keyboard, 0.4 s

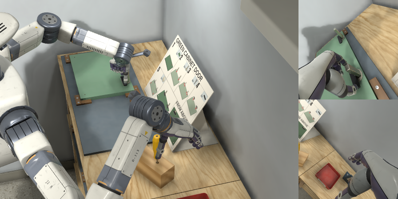R 73 982 1032, 0 100 0, 86 0 51, 96, tips 15 -12 123, 21 106 124, 4 106 125, -13 107 122, -28 104 102. L -121 1268 1795, -1 100 2, 26 2 -97, 32, tips 15 -15 124, 15 -79 125, 6 -43 74, -10 -40 66, -21 -39 60. Base. Camera 1328, 0 61 79, 100 0 0

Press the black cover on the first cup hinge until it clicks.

L> x5 thumb 0 -4 0 index 1 5 0 middle 0 0 1 ring 0 -1 0 little 0 1 1
